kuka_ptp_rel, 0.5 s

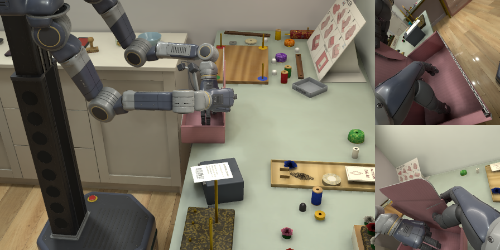R joints -12 27 29 77 51 -76 -1, 577 -69 168, -5 88 -47, 100 7 2, 4, tips 14 38 123, 23 57 125, 6 57 124, -10 43 57, -22 42 52. L joints 3 31 -20 64 46 -79 -70, 505 27 16, 1 -1 -100, -12 99 -1, 90, tips 15 7 124, 24 -99 126, 7 -98 124, -9 -41 65, -22 -40 59. Torso joints 650. Base. Camera 702 -1519 978, -14 83 -54, 99 14 -4

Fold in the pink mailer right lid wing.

R: PTP_REL {A1 9.09, A2 2.92, A3 1.48, A4 -3.02, A5 1.03, A6 -8.37, A7 -5.42}
R: GRIP(9.7)
R: SET_thumb({thumb_x 0.0, thumb_y -11.1, thumb_z 1.9})
R: SET_index({index_x 0.5, index_y 8.2, index_z 1.1})
R: SET_middle({middle_x 0.0, middle_y 8.1, middle_z 1.0})
R: SET_ring({ring_x 0.1, ring_y -1.1, ring_z 0.6})
R: SET_little({little_x -0.3, little_y -1.2, little_z 1.3})
L: GRIP(88.5)
